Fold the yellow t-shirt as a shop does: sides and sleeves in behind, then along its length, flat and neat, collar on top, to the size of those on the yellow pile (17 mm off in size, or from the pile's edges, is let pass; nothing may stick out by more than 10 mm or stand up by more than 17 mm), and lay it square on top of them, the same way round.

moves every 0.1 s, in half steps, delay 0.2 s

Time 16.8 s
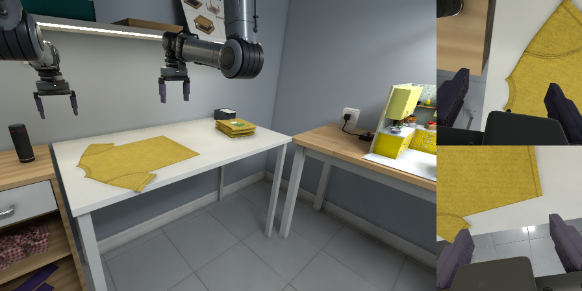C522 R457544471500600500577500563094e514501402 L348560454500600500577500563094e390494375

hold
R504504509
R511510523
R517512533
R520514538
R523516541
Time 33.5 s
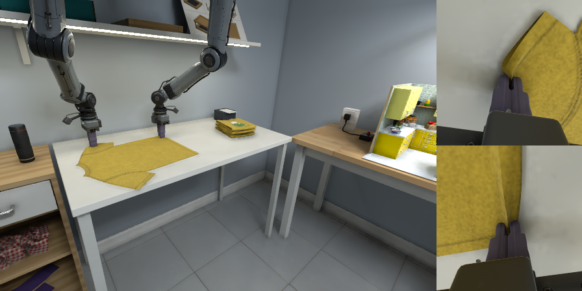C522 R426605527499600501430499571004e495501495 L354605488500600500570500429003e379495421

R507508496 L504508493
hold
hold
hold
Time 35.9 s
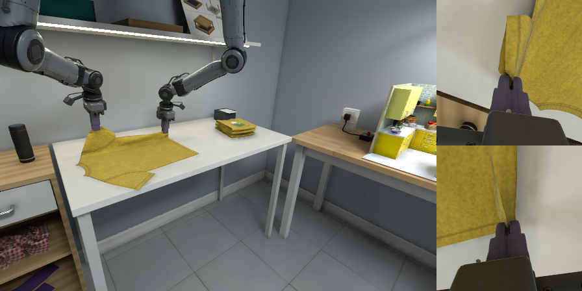C522 R433595520486598514431480570004e519500490 L373577469485598514569521430003e382497373

R513498487508500508500 L541504458509500506500e455470466
R511500488506500508500 L533506465507500506500e463476481
L519504480e479488493
L505502495502500500500e494496499
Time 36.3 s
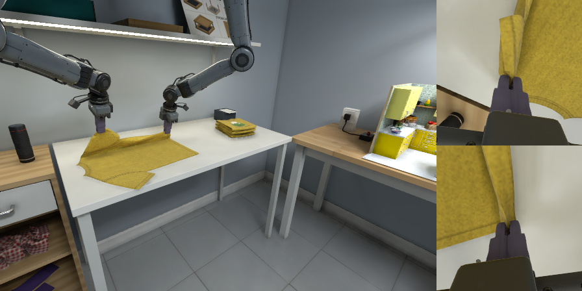C522 R436594517480596521433471568004e526498491 L382577459480596521567529432003e372490366

L500500502
hold
hold
hold
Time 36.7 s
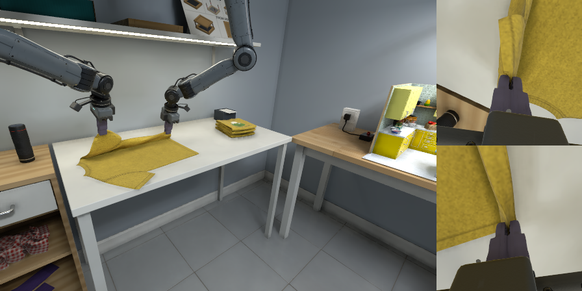C522 R436594517479595522433470568004e526498491 L384577457479595522567530432003e372489365

hold
hold
hold
hold
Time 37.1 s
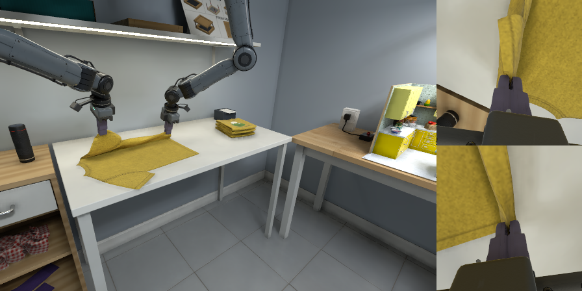C522 R437594517479595522433470568004e526498491 L384577457479595522567530432003e372489365

hold
hold
R501498496505500503500 L513502491503500505500
R504496493508498508500 L528508478508500508500
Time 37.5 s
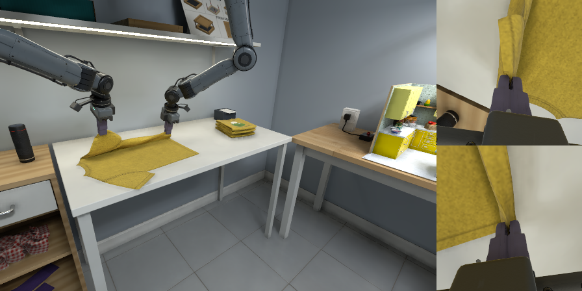C522 R436594517479595522433470568004e526498491 L384577457479595522567530432003e372489365

R511502490508498508500 L535518467510500511500
R511506488510500509500 L536526463508500510500
R511508488510500511500 L533530465508500510500
R511510488510500511500 L531534466510500511500
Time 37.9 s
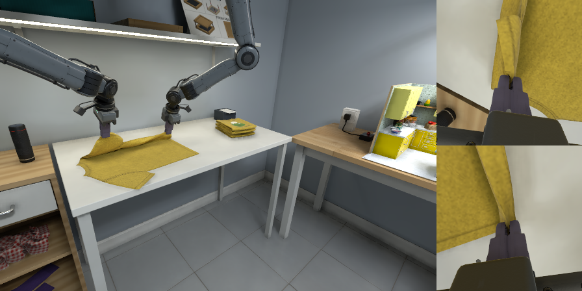C522 R437594515474593526434464566004e529497492 L389579453474593526565537434003e367488367

R510510492510500511500 L527538472510500509500
R506510493510500509500 L522540476510500509500
R505512495510500509500 L517542481510500511500
R505512495508500508500 L513540487508500508500
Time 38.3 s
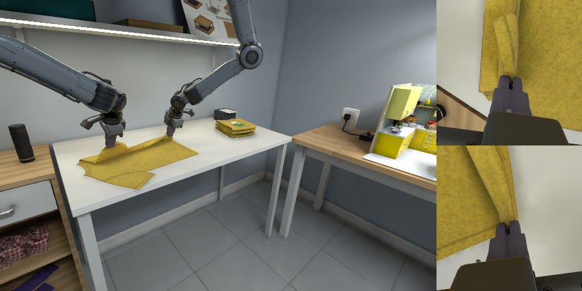C522 R440596513467588533438453563004e531496490 L396588445467588533562547437003e373492370

R503510497508500508500 L510536492506500508500
R500508498506500508500 L505532495506500508500
R500506500505500505500 L503526497505500505500
R502506500505500503500 L500520498503500503500
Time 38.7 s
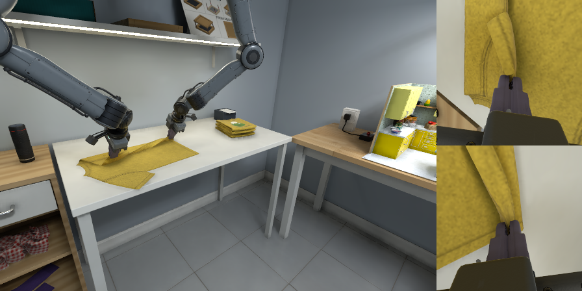C522 R441599512461584539441445559004e531497488 L399596443461584539558555440003e381496372

L500510500
hold
hold
hold
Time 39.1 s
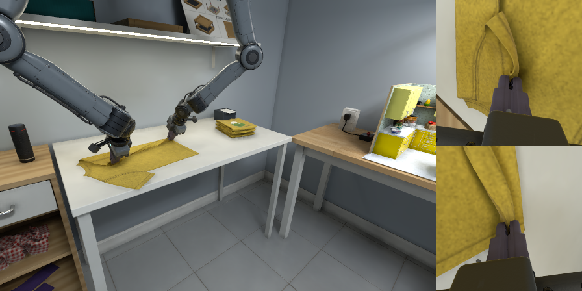C522 R441600512460582541442442558004e531497487 L399600442460582541557557441003e383497373

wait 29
R500500500500500500510 L500500500502500500509
R500500500500500500508
hold
hold
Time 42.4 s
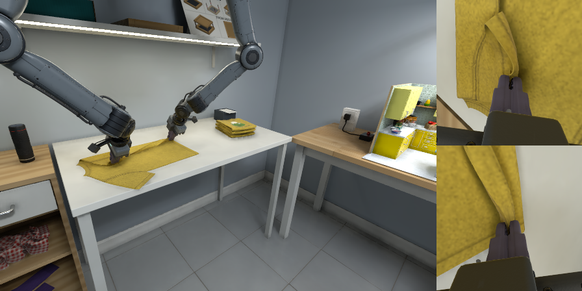C522 R441600512460582541442443558004e531497487 L399600442460582541557558442003e383496373

hold
hold
R500500500500500500510 L500500500500500500510
hold
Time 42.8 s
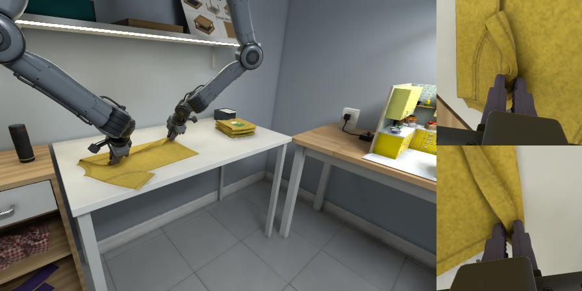C522 R441600512460582541442443558012e531497487 L399600442460582541557558442012e383497373

hold
hold
hold
hold
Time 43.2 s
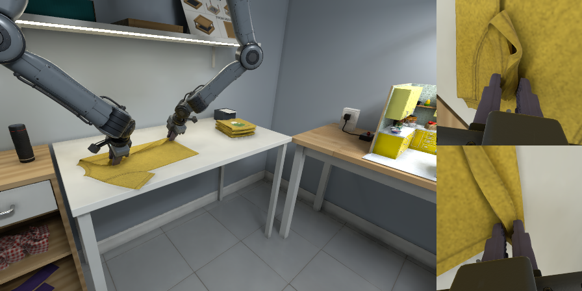C522 R441600512460582541442443558012e531497487 L399600442460582541557558442022e383497373

R500500500500500500509 L500500500500500500509
hold
hold
hold
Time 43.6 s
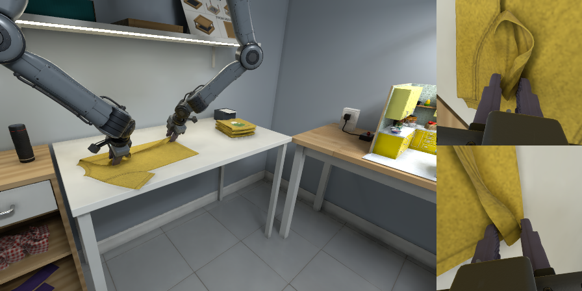C522 R441600512460582541442443558031e531497487 L399600442460582541557558442022e383497373

hold
hold
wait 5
R505502495493502494500 L506502493492500492500
R511502488484502488500 L511504488483498486500
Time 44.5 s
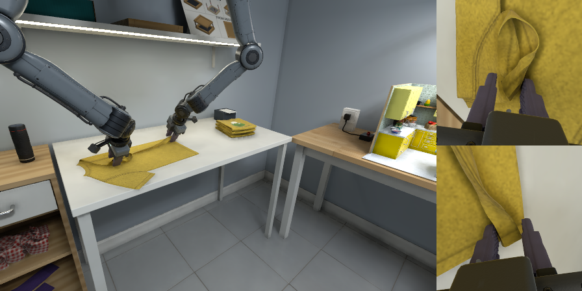C522 R441600512460582541442443558031e531497487 L399600442460582541557558442031e383497373

R512504484479500483500 L512504484480498481500
R518504484478500478500 L519504482478500478500
R517504479476500478500 L520504478478500478500
R522504476476500478500 L524504479478500478500
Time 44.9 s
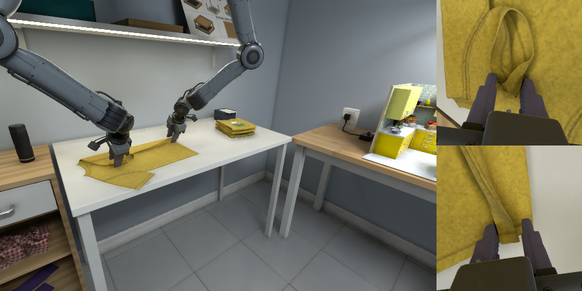C522 R444601509469590531437456564031e532496489 L402601439469590530563543436031e378494370

R522504476478500478500 L524504479478500478500
R524502477480500481500 L522502476480500479500
R524498475481500483500 L523498475482500481500
R524496475483500484500 L524496475483502484500
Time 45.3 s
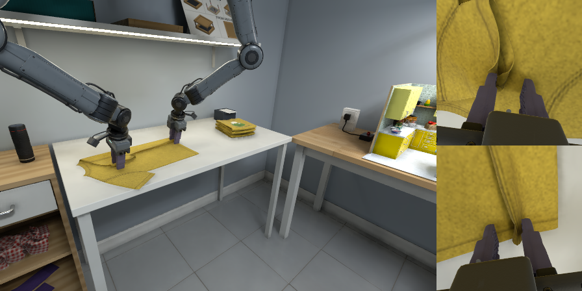C522 R448601505483597517432476569031e531497488 L406601435483597517568524431031e378493367

R522486476487500487500 L524486477487502487500
R522476478490500489500 L522476478490500489500
R519468480492500492500 L521466480492500492500
R514460483494500492500 L516458483493500494500
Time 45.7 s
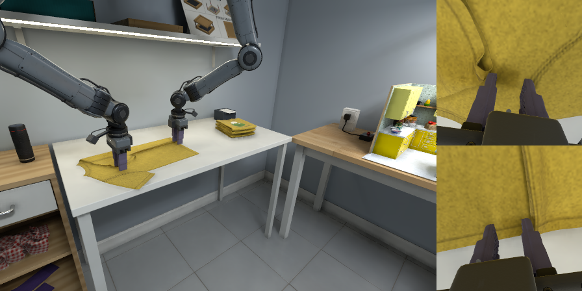C522 R453600500495600505430493571031e531497484 L411600430495600505570507429031e380491362

R512456486 L512456486495500495500
R511460490 L511460490499500498500
R507476496 L507476496
hold
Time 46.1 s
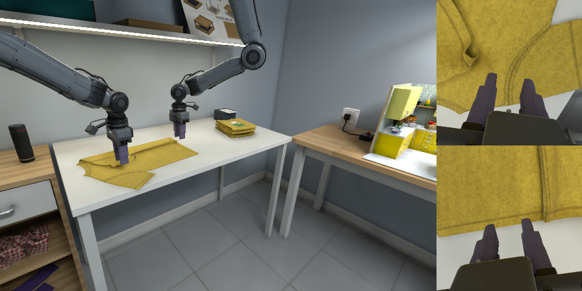C522 R456591496500600501430499572031e535496479 L415591426500600500570500429031e381489357

hold
hold
R514500485498500500500 L512500486
R528502470 L525502471
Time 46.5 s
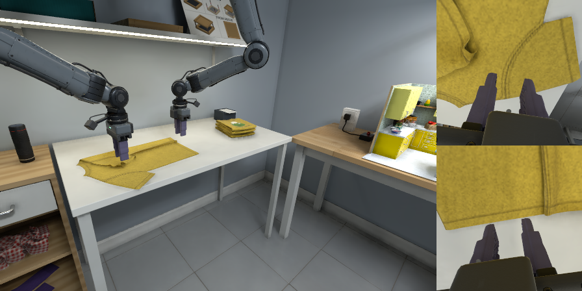C522 R457588495500600501430499572031e537495478 L416588425500600500570500429031e380488355

R539506458 L536506459
R542510461 L536510461
R540514460 L534516461
R538520462 L534520461
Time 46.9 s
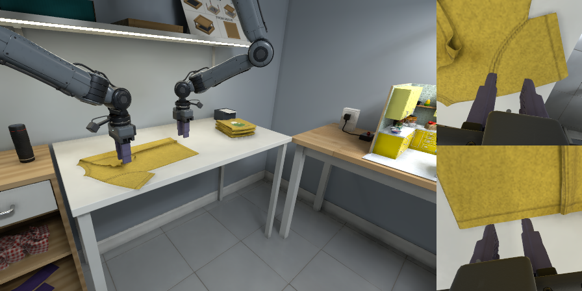C522 R464589488500600500430500572031e544492479 L421589419500600500570500429031e378487354

R533528467 L529526466
R527534474 L523532473
R519536480 L517536479
R513536487e494506492 L514536485
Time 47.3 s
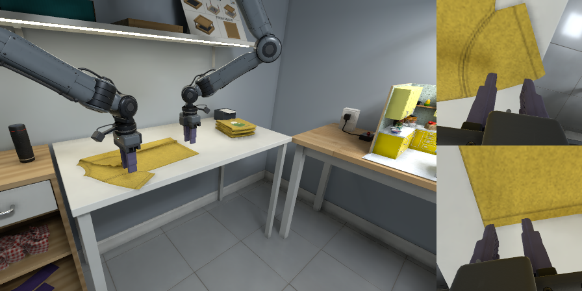C522 R472594480500600500430500572031e547489481 L428594411500600500570500429031e380488355

R508534494 L508534492
R503530495 L503530495
R500516498 L502516499
L500504500
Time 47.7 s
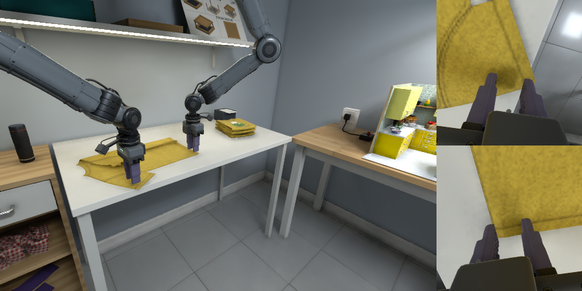C522 R474601478500600500430500572031e546491480 L431601408500600500570500429031e383490357

L500500500
hold
R500502500
R500506500 L500504500
R500508500 L500508500
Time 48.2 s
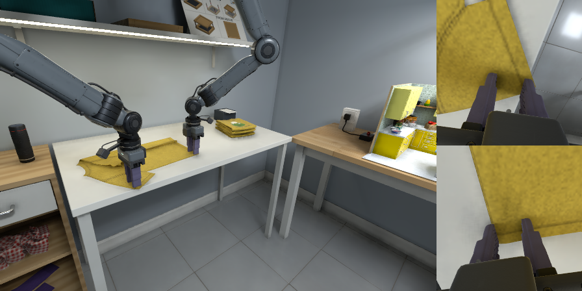C522 R474603478500600500430500572031e545491480 L431603408500600500570500429031e384490357

R500510500 L500510500
R500510500 L500510500
R500508500 L500508500
L500506500
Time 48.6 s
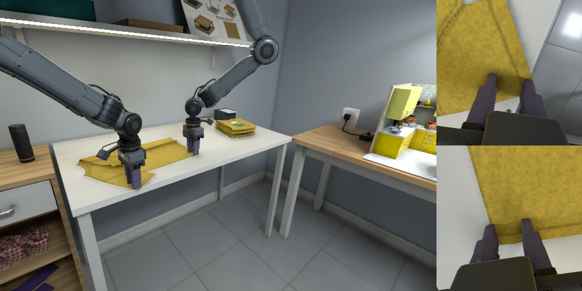C522 R474605478500600500430500572030e544492480 L431605408500600500570500429031e384491358

R502506500 L500504500
R502504500
hold
R500502500 L500502500
hold
R500504500
hold
L500504500
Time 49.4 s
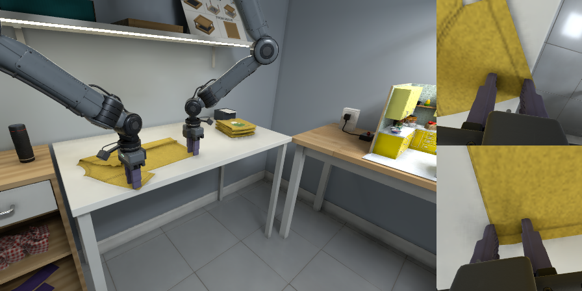C522 R474605478500600500430500572030e544492480 L431605408500600500570500429031e384491358

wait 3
R500504502 L498504501
R500504502498500500494 L497504503500500500494
R497504503 L495504505
R497504505500500500490 L494504507500500500490
R497504505 L492504506
R497504505500500500490 L495504505500500500490
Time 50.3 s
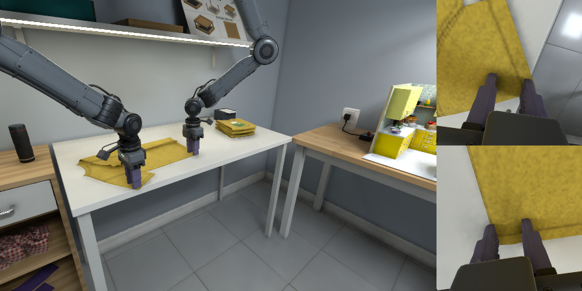C522 R474605478500600499430500572030e543492480 L431605408500600500570500429030e384491358

R500504502498500500496 L495504503500500500495
R497504503498500500490 L495504503500500500497
R497504503500500500495 L495504503
R498504501500500500497 L495504505500500502494
